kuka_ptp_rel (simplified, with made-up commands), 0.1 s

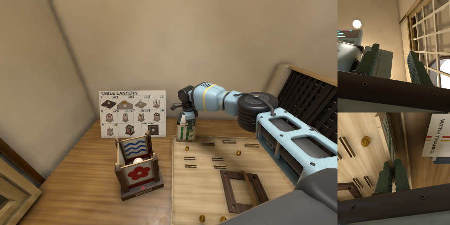R joints 98 25 -107 48 96 -85 -49, 592 -310 971, -10 -14 -99, 95 -32 -5, 7. L joints -45 -2 2 117 2 88 6, 118 266 1051, 48 5 88, 4 100 -7, 52. Torso joints 512. Base. Camera 104 -26 1455, 78 -25 -57, -30 -95 0

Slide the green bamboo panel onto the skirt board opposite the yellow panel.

R: GRIP(0.0)
